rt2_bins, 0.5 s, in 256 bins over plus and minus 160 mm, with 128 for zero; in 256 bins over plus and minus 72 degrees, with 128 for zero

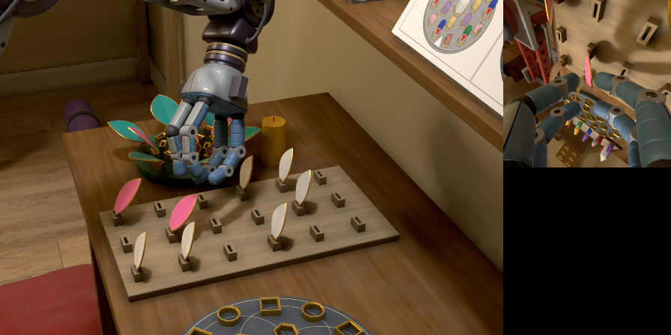R 479 -491 103, -53 43 -73, 13 -81 -57, 14, tips 18 -15 147, 18 15 146, -18 15 146, -18 -16 146. Base. Camera -420 -248 678, 80 -29 -52, -34 -94 0

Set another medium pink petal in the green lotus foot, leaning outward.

0 122 120 126 133 129 132 226 128 128 128 128 128 128 128 128 128 128 128 128 128 128 128
